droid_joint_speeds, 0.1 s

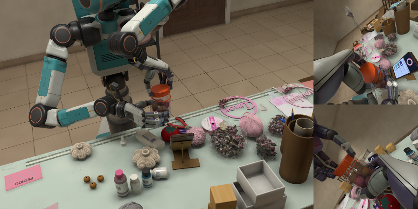R joints 39 31 -45 118 23 -25 111, 540 72 170, 9 100 -1, 100 -9 -1, 62, tips 14 8 123, 20 87 122, 3 84 123, -13 86 120, -28 86 105. L joints 137 8 -121 83 117 -108 160, 536 70 251, 4 -1 -100, 18 -98 2, 60, tips 16 -11 123, 22 -85 123, 5 -85 123, -13 -77 120, -28 -78 107. Torso joints 257. Camera 1444 -208 876, -78 22 -59, 33 94 -8

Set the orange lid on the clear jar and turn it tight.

[0.00, 0.00, 0.00, 0.01, 0.00, 0.00, 0.00, 0.48, 0.000, 0.000, 0.000, 0.000, 0.000, 0.000, 0.000, 0.000, 0.000, 0.000, 0.000, 0.000, 0.000, 0.000, 0.000, 0.03, 0.03, 0.01, 0.04, 0.01, -0.01, 0.01, 0.52, 0.000, 0.000, 0.000, 0.000, 0.000, 0.000, 0.000, 0.000, 0.000, 0.000, 0.000, 0.000, 0.000, 0.000, 0.000, 0.000]
